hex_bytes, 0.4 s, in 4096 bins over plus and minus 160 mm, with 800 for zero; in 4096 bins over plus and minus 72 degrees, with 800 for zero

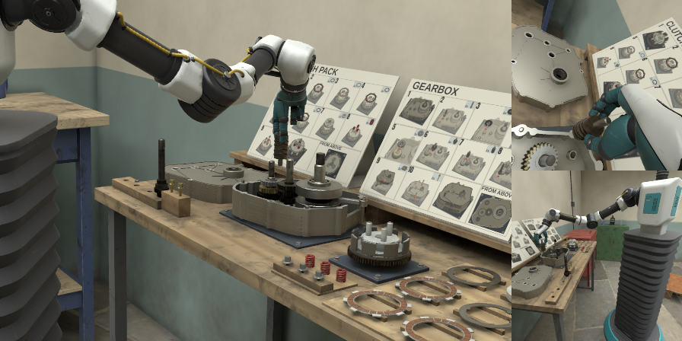R 74 355 1848, 0 100 0, -8 0 100, 25, tips 15 27 124, 24 67 125, 6 67 125, -10 42 56, -22 42 51. Base. Camera 534, 1 23 97, 100 -3 0

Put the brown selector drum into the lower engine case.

672720A7C80780699CE598008008007F37F87FD8008008007FD80E7F37FA80B7F0800800800
